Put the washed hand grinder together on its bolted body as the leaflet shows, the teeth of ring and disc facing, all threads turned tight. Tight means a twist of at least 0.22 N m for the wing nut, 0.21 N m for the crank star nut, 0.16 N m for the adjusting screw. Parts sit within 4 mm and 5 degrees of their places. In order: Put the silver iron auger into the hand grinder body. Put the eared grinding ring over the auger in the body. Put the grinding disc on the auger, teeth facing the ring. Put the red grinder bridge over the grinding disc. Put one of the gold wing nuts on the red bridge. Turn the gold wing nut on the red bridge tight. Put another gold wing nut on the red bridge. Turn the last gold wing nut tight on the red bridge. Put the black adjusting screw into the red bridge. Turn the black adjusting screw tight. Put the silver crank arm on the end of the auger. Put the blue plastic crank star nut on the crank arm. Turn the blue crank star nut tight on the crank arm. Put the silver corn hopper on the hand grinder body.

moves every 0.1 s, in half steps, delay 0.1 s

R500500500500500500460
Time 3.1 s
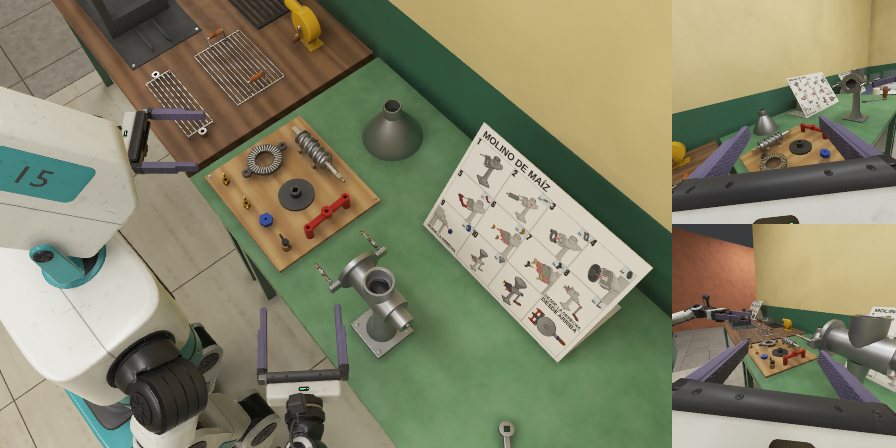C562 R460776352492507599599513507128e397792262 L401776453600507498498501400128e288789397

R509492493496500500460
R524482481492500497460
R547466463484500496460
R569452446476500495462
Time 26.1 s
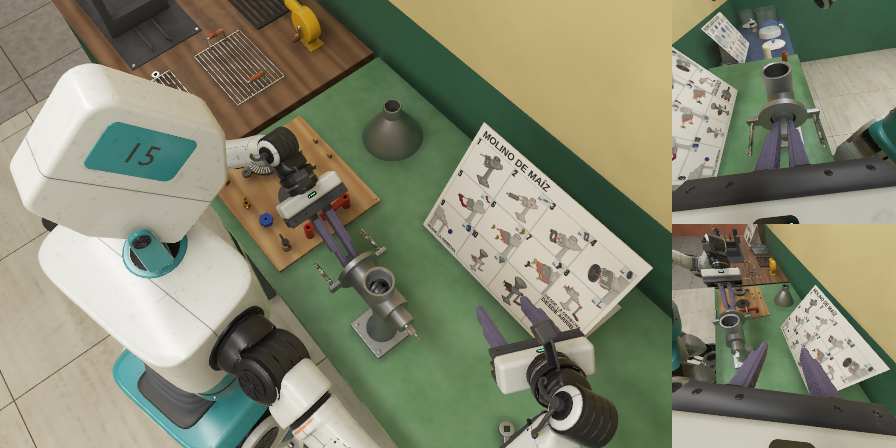C562 R547738335484564575598500521060e511747257 L485776374547562438420500440012e395775438

hold
hold
L500500500500500500500
hold
hold
hold
L500500500500500500518
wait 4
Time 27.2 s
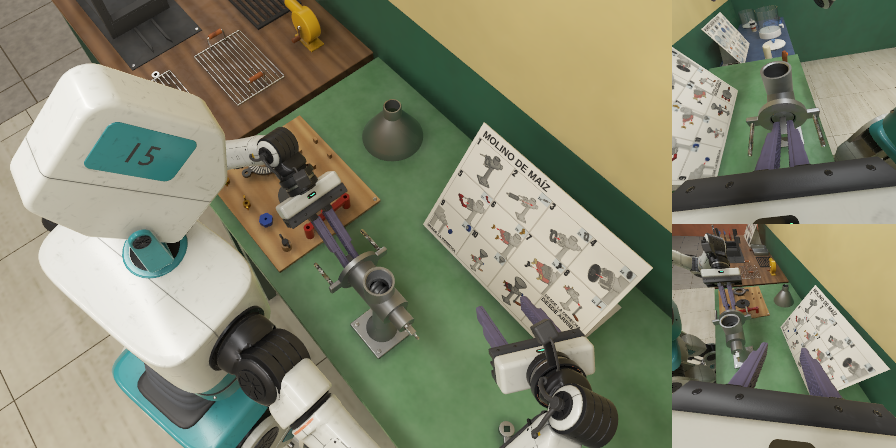C562 R547738335484564575598500521060e511747257 L485776374547562438420500440012e395776439

hold
L497498506498500500500
L486494518496500498500
L471490537498498500540
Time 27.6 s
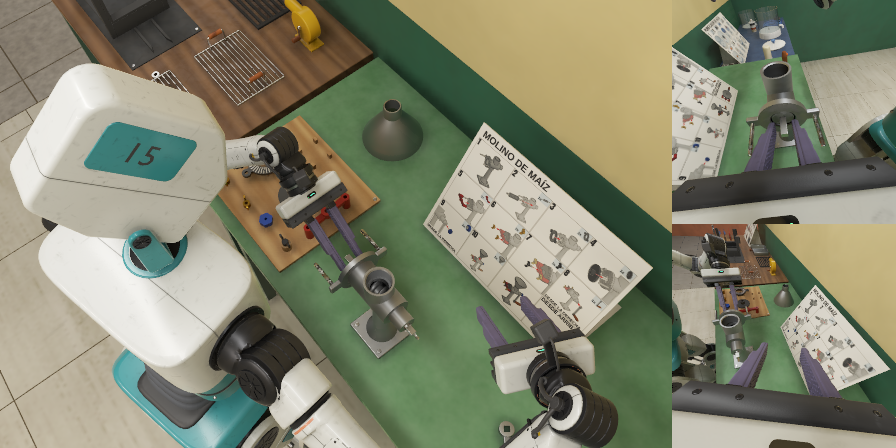C562 R547738335484564575598500521060e511747257 L485776374548562437420500440030e394776439

L454484563499496506540
L444484584500488518540
L438492599500474534534
L435500607498462548500
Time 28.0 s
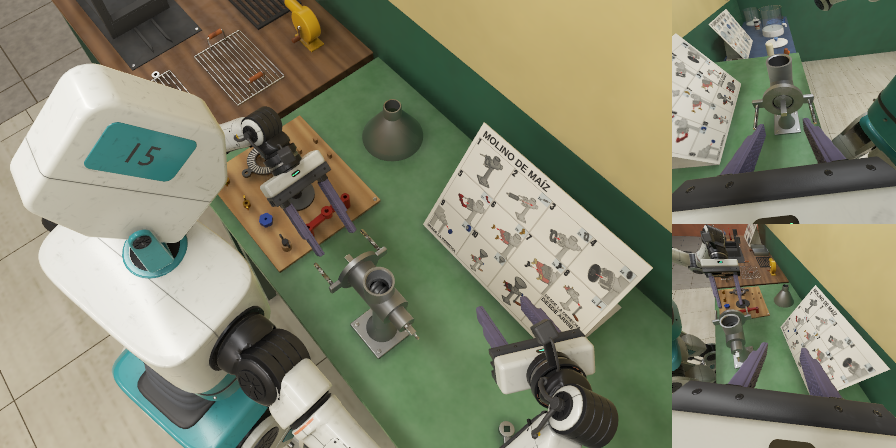C562 R547738335484564575598500521060e511747257 L476773387547564439423495436070e385773445

L432506613500454554500
L432514615503450557500e466454534
L434522613506448553500e464452530
L437530609508446549500e452444533
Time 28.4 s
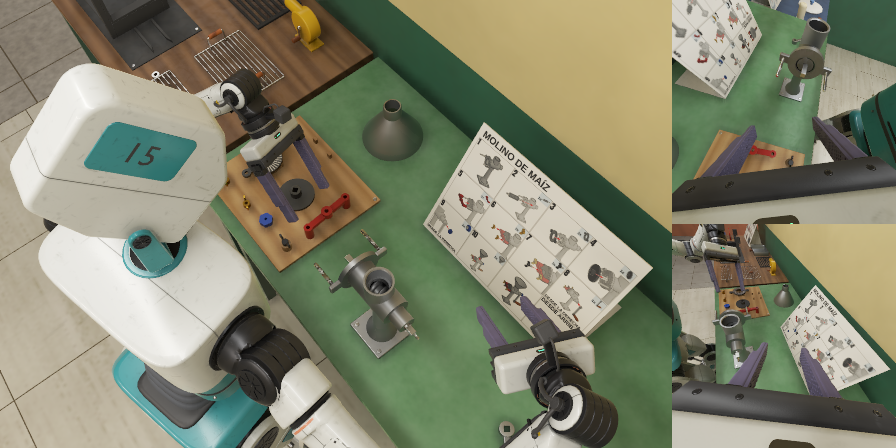C562 R547738335484564575598500521060e511747257 L462774411538580453454472415104e376764453

L437540609511444546500e446446528
L437548605511446540500e447452520
L440558602512446536500e452468510
L442566600514446532500
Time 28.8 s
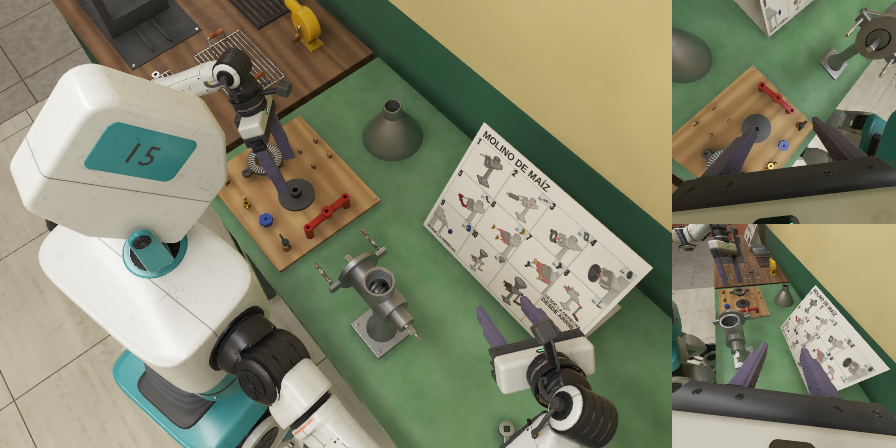C562 R547738335484564575598500521060e511747257 L448783434524593472502470405104e365753459

L444572596517448528500
L447572590517450526500
L452566579517456522500
L462552564516464516500
